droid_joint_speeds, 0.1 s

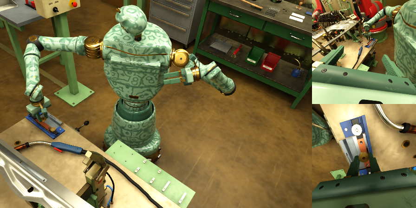R joints 93 92 -100 112 -123 83 -59, 391 -483 765, 1 -1 -100, 84 -54 1, 27. L joints 48 66 3 135 -67 74 -69, 363 166 1129, 10 -95 -29, -91 3 -41, 110. Torso joints 206. Base. Camera 1244 95 1824, -71 3 -70, -6 99 11

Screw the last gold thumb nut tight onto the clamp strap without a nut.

[0.00, -0.03, 0.00, -0.04, 0.01, 0.01, -0.01, 1.00, 0.02, -0.01, -0.05, -0.03, -0.01, 0.01, -0.03, 0.00, 0.000, -0.107, -0.167, 0.04]
